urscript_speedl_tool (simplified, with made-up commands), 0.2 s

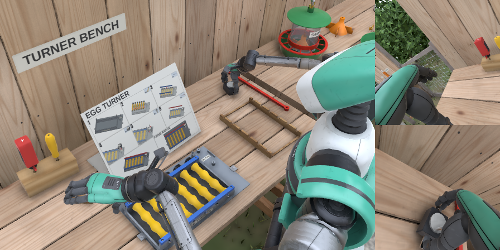R 203 1087 1383, 1 100 0, -46 0 89, 74, tips 15 2 124, 24 91 125, 6 92 125, -10 40 66, -21 39 60. L -220 802 559, -42 90 8, 88 43 -18, 96, tips 15 12 123, 21 -106 124, 4 -106 125, -13 -107 122, -28 -104 102. Base. Camera 1123, 1 70 72, 100 -1 0

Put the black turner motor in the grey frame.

right: speedl(in_tool([-0.005, 0.002, 0.000, 0.00, 0.00, 0.00]), a=5)
right: rq_move(58)
right: set_thumb([0.000, 0.000, 0.000])
right: set_index([0.000, 0.000, 0.000])
right: set_middle([0.000, 0.000, 0.000])
right: set_ring([0.000, 0.000, 0.000])
right: set_little([0.000, 0.000, 0.000])
left: speedl(in_tool([0.000, 0.000, 0.000, 0.00, 0.00, 0.00]), a=5)
left: rq_move(0)
left: set_thumb([0.000, 0.000, 0.000])
left: set_index([0.000, 0.000, 0.000])
left: set_middle([0.000, 0.000, 0.000])
left: set_ring([0.000, 0.000, 0.000])
left: set_little([0.000, 0.000, 0.000])
set_base([0.000, 0.000, 0.00])
